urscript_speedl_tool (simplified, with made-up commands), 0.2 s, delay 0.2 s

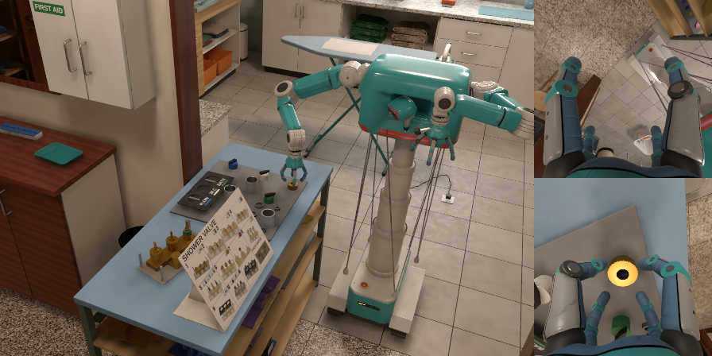R 148 1292 1943, -1 100 0, 3 0 -100, 58, tips 0 -36 123, 36 0 123, 0 36 123, -36 0 123. L 623 957 1627, 0 100 0, -91 0 40, 126, tips 0 73 123, 73 0 123, 0 -73 123, -73 0 123. Base. Camera 1348, 1 55 83, 100 -2 0

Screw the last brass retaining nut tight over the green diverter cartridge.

right: speedl(in_tool([0.001, -0.001, 0.057, 0.00, 0.01, -0.57]), a=5)
right: rq_move(137)
right: set_thumb([0.000, 0.000, 0.000])
right: set_index([0.000, 0.000, 0.000])
right: set_middle([0.000, 0.000, 0.000])
right: set_ring([0.000, 0.000, 0.000])
left: speedl(in_tool([0.000, 0.000, 0.000, 0.00, 0.00, 0.00]), a=5)
left: rq_move(0)
left: set_thumb([0.000, 0.000, 0.000])
left: set_index([0.000, 0.000, 0.000])
left: set_middle([0.000, 0.000, 0.000])
left: set_ring([0.000, 0.000, 0.000])
set_base([0.000, 0.000, 0.00])
